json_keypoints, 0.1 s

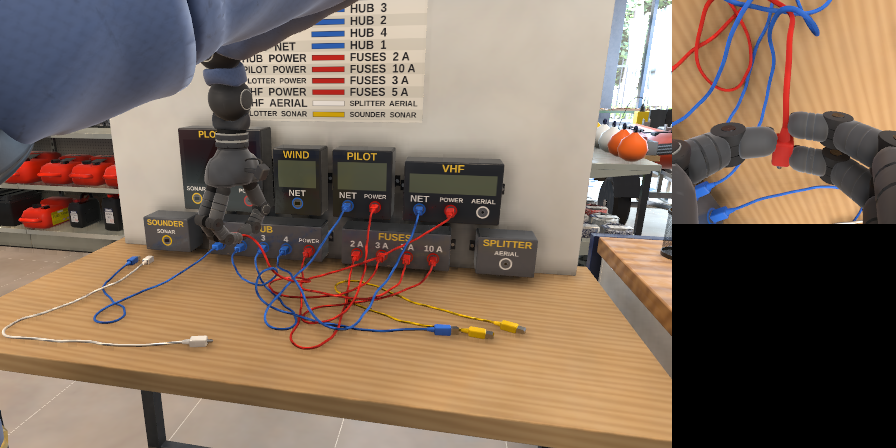R 711 -113 122, 0 2 -100, -91 41 0, 7, tips 0 -17 158, 15 11 159, -15 15 160. Base. Camera -103 -538 413, 93 26 -28, 27 -96 0
{"arm": {"points": [710.8, -114.8, 242.1, 723.6, -118.2, 122.1, 699.0, -107.1, 122.2], "thumb": [0.0, -16.6, 157.8], "index": [15.2, 11.1, 158.7], "middle": [-15.2, 14.7, 159.9]}, "base": [0.0, 0.0, 0.000]}

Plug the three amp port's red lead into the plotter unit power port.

{"arm": {"points": [732.9, -102.8, 254.9, 750.3, -100.7, 135.8, 736.4, -86.4, 135.7], "thumb": [0.0, 4.7, 143.1], "index": [15.2, -4.9, 149.1], "middle": [-15.2, -5.1, 149.1]}, "base": [0.0, -0.1, 0.000]}
